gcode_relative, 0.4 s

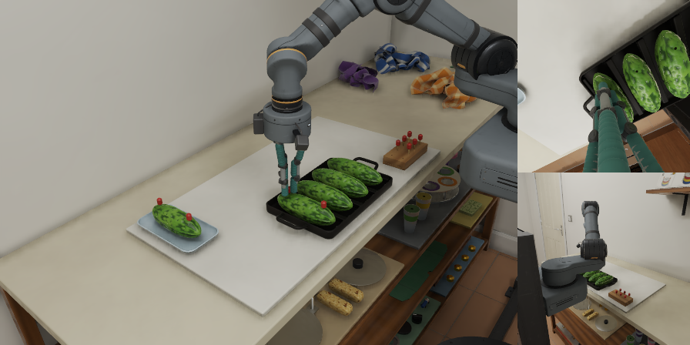R 465 328 78, 2 0 -100, 20 -98 0, 11. Base. Camera -146 1034 671, 61 -61 -51, -73 -68 -6

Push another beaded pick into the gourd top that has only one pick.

G91 G1 X0.2 Y0.1 Z-0.6 A-0.4 B-0.2 C0.0 S20.8
